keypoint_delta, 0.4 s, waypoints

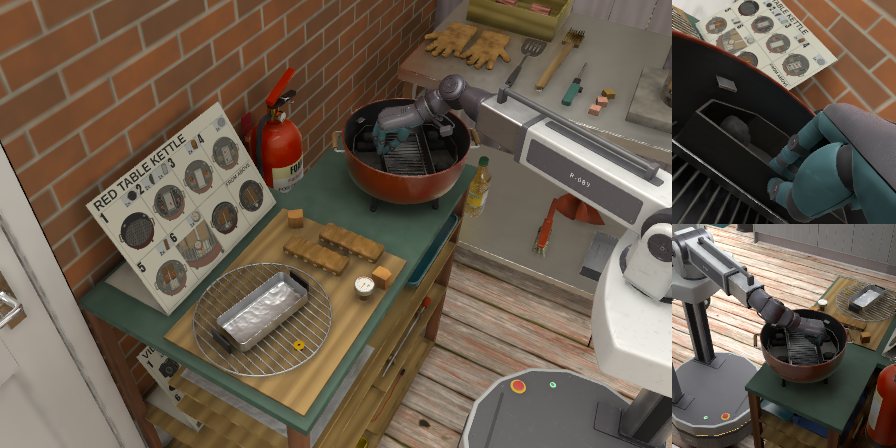R 127 965 1216, -29 96 3, -95 -29 -6, 0, tips 14 39 122, 24 52 121, 7 52 123, -8 28 64, -17 31 56. Base. Camera 1981, 1 71 70, 100 -1 0

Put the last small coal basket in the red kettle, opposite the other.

R500504499499500500499500500t501514494i499495498m498491495r500500499l500500501
